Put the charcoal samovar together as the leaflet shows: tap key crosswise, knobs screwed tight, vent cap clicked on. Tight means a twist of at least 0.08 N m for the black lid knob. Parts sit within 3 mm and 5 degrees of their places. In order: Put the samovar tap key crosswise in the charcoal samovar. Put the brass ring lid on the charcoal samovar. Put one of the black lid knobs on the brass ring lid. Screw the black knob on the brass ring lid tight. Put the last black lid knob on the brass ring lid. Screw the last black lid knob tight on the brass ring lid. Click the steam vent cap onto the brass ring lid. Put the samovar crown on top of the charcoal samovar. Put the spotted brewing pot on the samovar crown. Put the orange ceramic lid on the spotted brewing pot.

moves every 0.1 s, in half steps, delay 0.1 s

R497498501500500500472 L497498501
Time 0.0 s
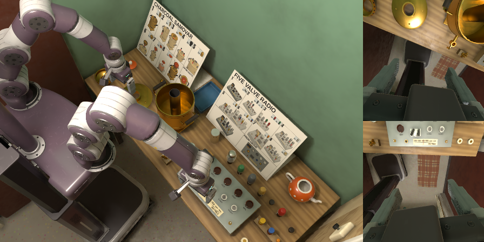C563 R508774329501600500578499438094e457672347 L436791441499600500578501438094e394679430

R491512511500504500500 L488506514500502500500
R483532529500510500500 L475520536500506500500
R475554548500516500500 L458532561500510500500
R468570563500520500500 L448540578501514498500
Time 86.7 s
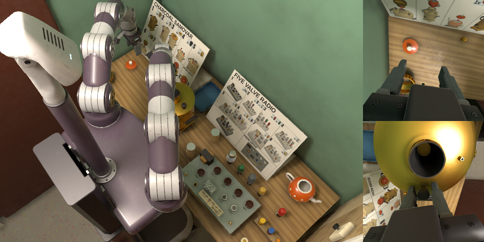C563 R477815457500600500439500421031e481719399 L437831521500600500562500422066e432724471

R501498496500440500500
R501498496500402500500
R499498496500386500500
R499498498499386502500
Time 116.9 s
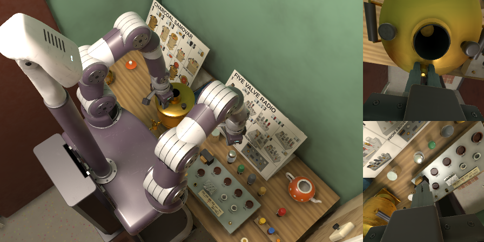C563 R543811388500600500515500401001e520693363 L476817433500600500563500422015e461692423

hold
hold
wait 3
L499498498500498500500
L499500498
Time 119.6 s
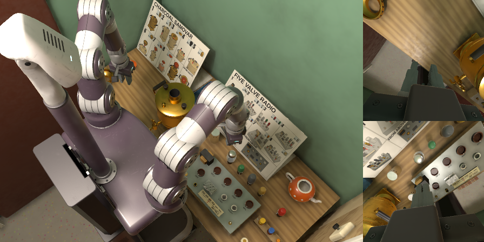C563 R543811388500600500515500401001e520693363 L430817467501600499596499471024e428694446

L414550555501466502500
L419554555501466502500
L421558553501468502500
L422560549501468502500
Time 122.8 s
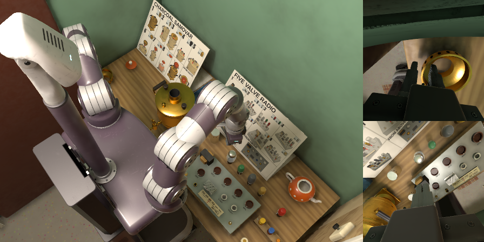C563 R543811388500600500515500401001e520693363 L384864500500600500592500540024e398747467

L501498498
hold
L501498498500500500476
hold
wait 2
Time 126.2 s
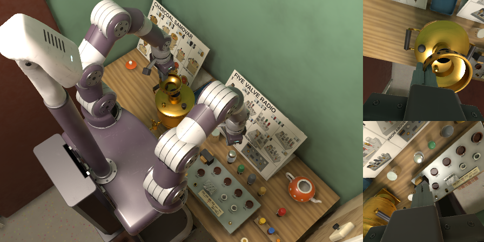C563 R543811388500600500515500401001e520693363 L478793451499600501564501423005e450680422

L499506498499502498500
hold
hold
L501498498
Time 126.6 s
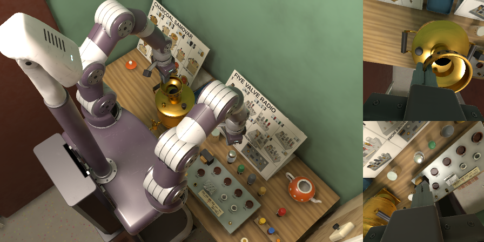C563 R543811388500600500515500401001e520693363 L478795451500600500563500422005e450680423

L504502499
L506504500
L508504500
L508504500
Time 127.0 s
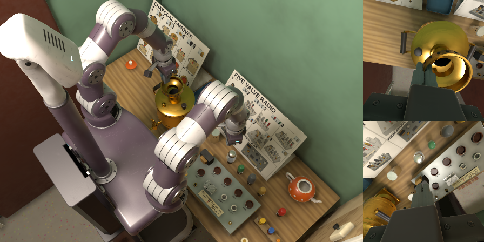C563 R543811388500600500515500401001e520693363 L479796451500600500563500422005e451681424

L506506500
L502508499
L501508498
L501508498
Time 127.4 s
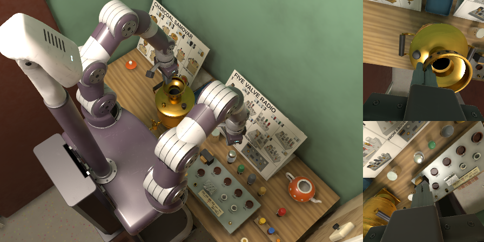C563 R543811388500600500515500401001e520693363 L480798451500600500563500422005e453682425

L501508498
L499508498
L498510499
L498510499
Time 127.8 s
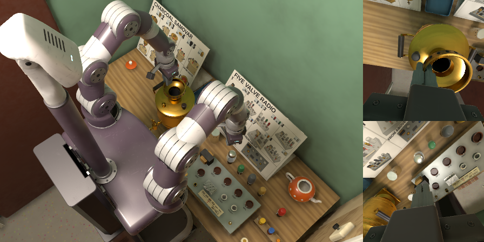C563 R543811388500600500515500401001e520693363 L481800451500600500563500422005e454684426

L499510498
L499508498
L499508498
L499506498
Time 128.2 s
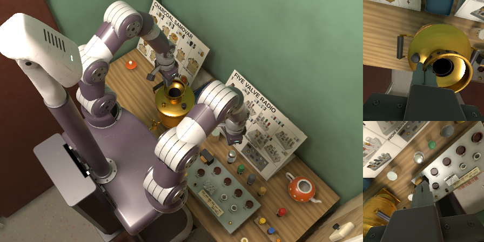C563 R543811388500600500515500401001e520693363 L481803451500600500563500422005e455685427

hold
L499498498
hold
hold
hold
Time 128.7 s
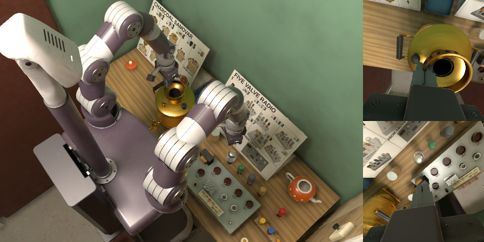C563 R543811388500600500515500401001e520693363 L481803451500600500563500422005e455685427

hold
hold
L498498499500500500515
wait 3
L499486498
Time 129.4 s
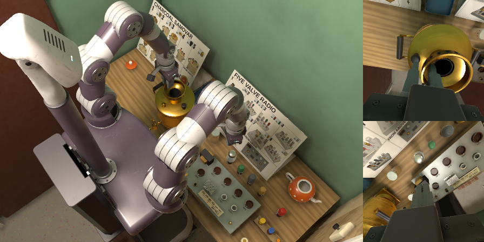C563 R543811388500600500515500401001e520693363 L481803451500600500563500422020e455685427

L499462498
L486450510500498500500
L462456534500490500500
L441472557500484500500
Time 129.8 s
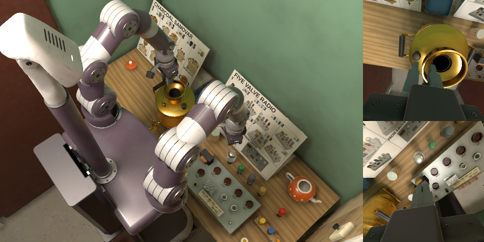C563 R543811388500600500515500401001e520693363 L479796453500600500564500423020e450681425

L430486573500482500500
L426496578501482502540
L426500578501480502540
L425498575501480502540
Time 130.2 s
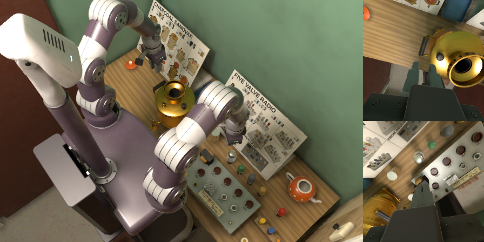C563 R543811388500600500515500401001e520693363 L465794468501600500573499432038e443681432

L423496575501480502513
L422498577501480502500
L424498577501480502500
L427498576502480501500
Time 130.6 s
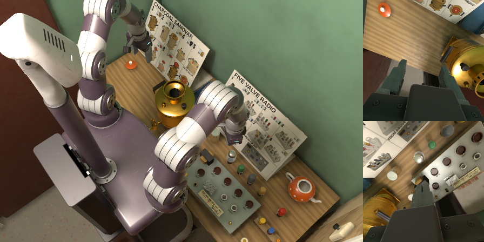C563 R543811388500600500515500401001e520693363 L450793484501600499582499443066e436684441

L430498571504482501500
L440498559503484503500
L454498542501488502500
L471498527501492502500
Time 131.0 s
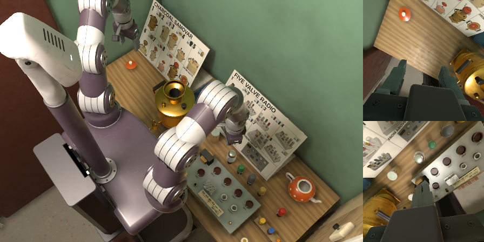C563 R543811388500600500515500401001e520693363 L437793498501600499588499453066e430688448

L486498510
hold
hold
hold
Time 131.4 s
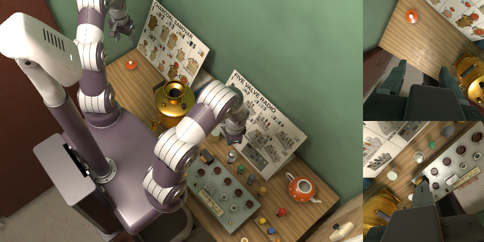C563 R543811388500600500515500401001e520693363 L434793500500600500590500456066e430688449

B500497500
B500486500
L501498496 B500471500
B500457500
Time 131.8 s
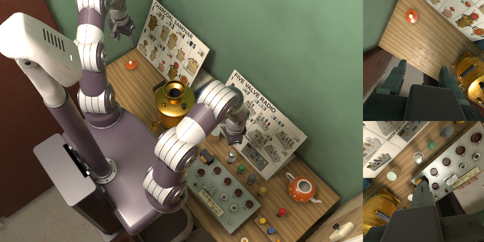C563 R544810386500600500515500401001e524693358 L435794499500600499590500456066e433688445

B500447500
B500442500
B500444500
B500451500
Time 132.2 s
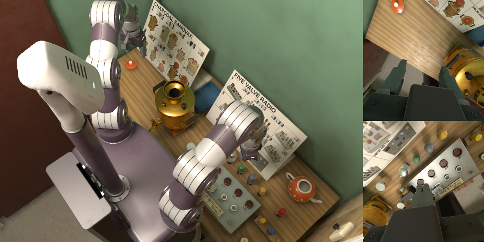C563 R560811367499600501515501401001e538693340 L451793479499600500590501455066e447688427

B500463500
B500479500
hold
hold
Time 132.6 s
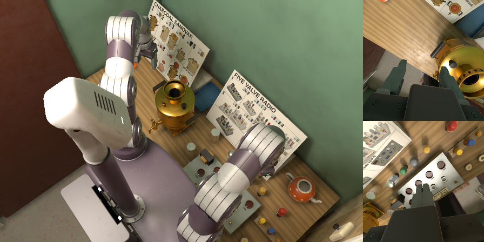C563 R568811357499600501515501401001e544693333 L459793469499600500590501455066e454689419

hold
hold
hold
hold
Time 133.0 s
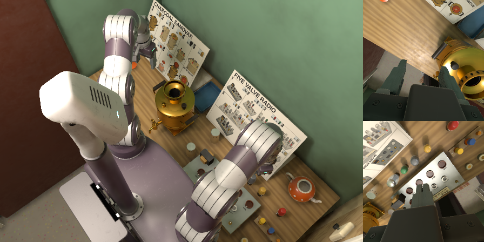C563 R567811358500600500515500401001e544693333 L458794471500600500590500456066e454688419

hold
hold
hold
hold
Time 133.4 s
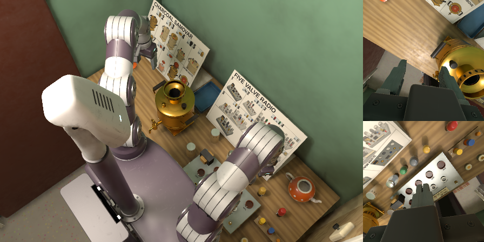C563 R567811358500600500515500401001e544693333 L458793470500600500590500456066e454688419

R525516495500496500500
R550534494500494500500
R573550495500492500500
R587560495500488500500
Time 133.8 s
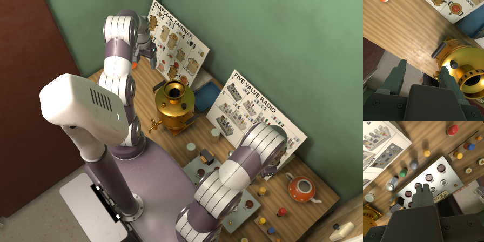C563 R574815358499600500518500402001e551699334 L458793470500600500590500456066e454688419

R592564493501488498500
R594564493502488499500
R592564493501488498500
R594564493501488498500
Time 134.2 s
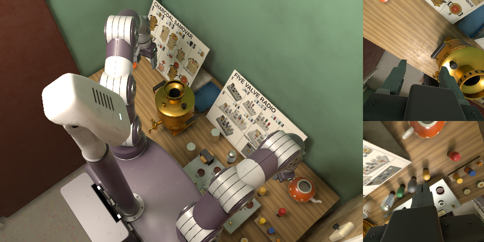C563 R593829357498600500526500403001e564716334 L458793470500600500590500456066e454688419

R594564493501488496500
R594564495501488496500
R592562495501488496500
R585558495501488498500
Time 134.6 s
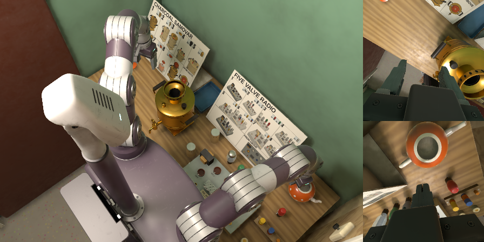C563 R612842356499600499534500406001e574736332 L458793470500600500590500456066e454688419

R566544495501490498500
R545530497501494496500
R523514499
hold
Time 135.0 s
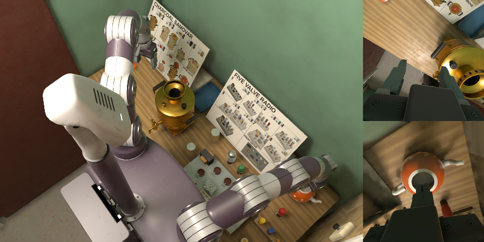C563 R625851356499600500540500408001e577751330 L458793470500600500590500455066e454688419

hold
R500498500
hold
R501500498
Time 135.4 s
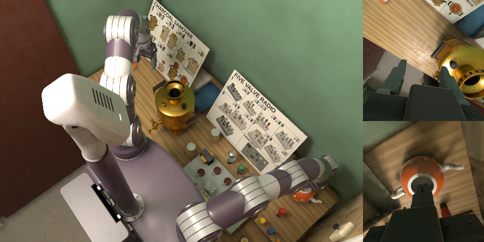C563 R625851356500600500540500408001e577751330 L458793470500600500590500456066e454688419

R498502499
R498506501
R497510503
R498510501
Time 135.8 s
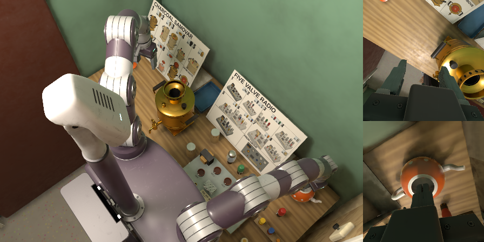C563 R625852356500600500540500408001e577753331 L458793470500600500590500456066e454688419

R498510499
R499510498
R499512498
R499510498
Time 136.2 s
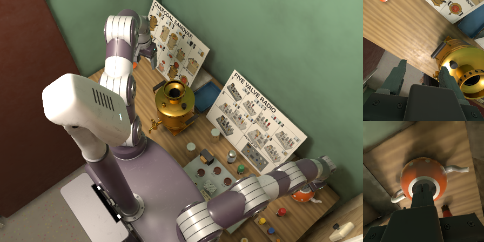C563 R625855357500600500540500408001e576756330 L458793470500600500590500456066e454688419

R499510498
R499510498
R499508498
R499506498
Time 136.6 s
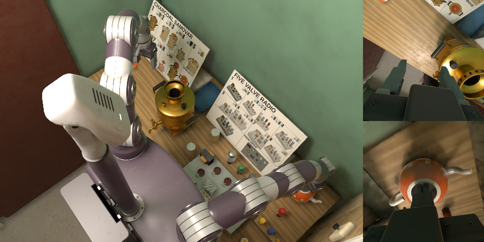C563 R625857356500600500540500408001e576758330 L458793470500600500590500456066e454688419

hold
hold
hold
hold
hold
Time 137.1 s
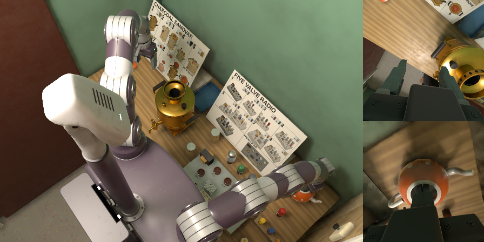C563 R625858356500600500540500408001e576759330 L458793470500600500590500456066e454688419

R500498500
hold
R498498499
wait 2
R497498497
R495498494502500501530
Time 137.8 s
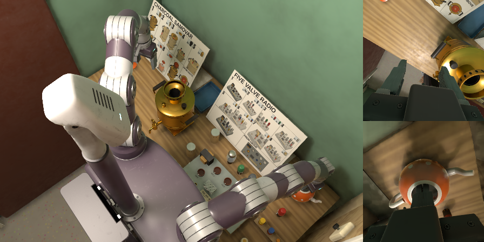C563 R625858357500600500540500408001e576759330 L458793470500600500590500456066e454688419

hold
hold
hold
hold
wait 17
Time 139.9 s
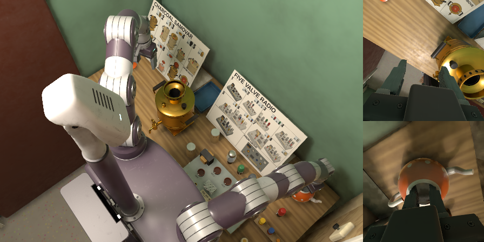C563 R625858356500600501540501408024e576758330 L458793470500600500590500456066e454688419

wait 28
R496492499500498500500
R488472498500490500500
R473448500500478500500
R447430503500456500500
R422424503500436500500
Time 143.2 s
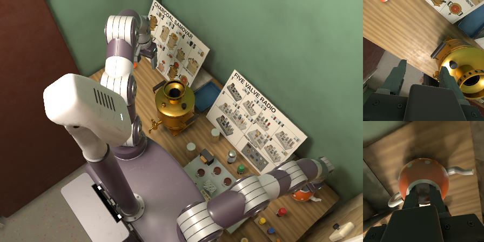C563 R621852357500600501550500413024e575744332 L458793470500600500590500456066e454688419

R411422504499428502500
R409424504499426502500
R411424504499426502500
R411424502499426502500
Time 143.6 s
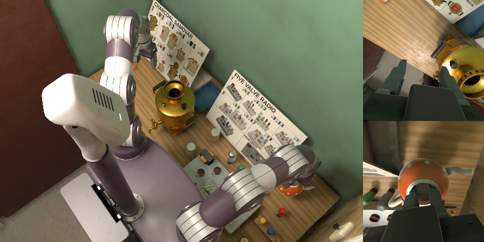C563 R603837358501600501586500449024e567721334 L458793470500600500590500456066e454688419

R411424502499426502500
R411424504499426504500
R410426506499428504500
R410426506499428502500
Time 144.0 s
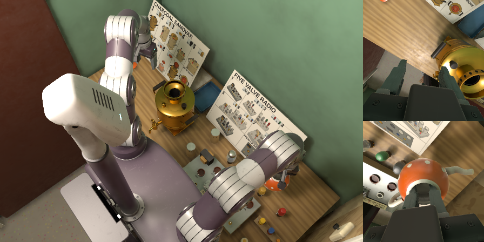C563 R585821359500600500600500500024e555704335 L458793470500600500590500456066e454688419

R412428509499426502500
R412430513499426502500
R414434520499426502500
R415436526499426502500
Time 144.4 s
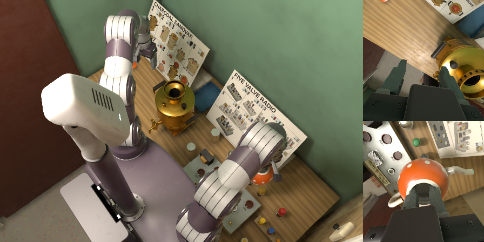C563 R566807362501600500586500550024e540690333 L458793470500600500590500456066e454688419

R417438533499426502500
R417440538499426502500
R418444544501426502500
R418446550501426502500
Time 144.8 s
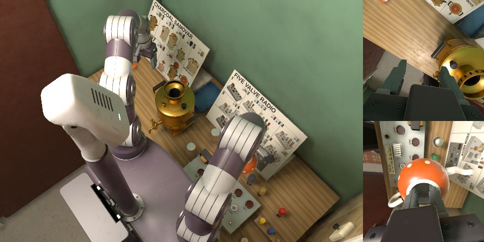C563 R549795369501600499549500587024e527682332 L458793470500600500590500456066e454688419

R420448557501426502500
R421450562501426502500
R423454560499430502500
R426458557499434502500
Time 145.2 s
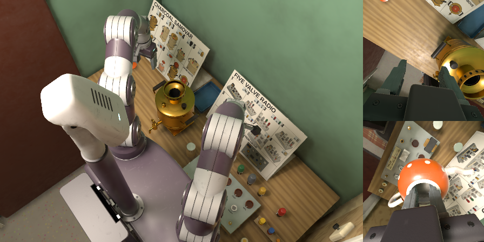C563 R532785381500600499498501600024e518680334 L458793470500600500590500456066e454688419

R442466547501448502500
R459474531504464501500
R479484514502480501500
hold
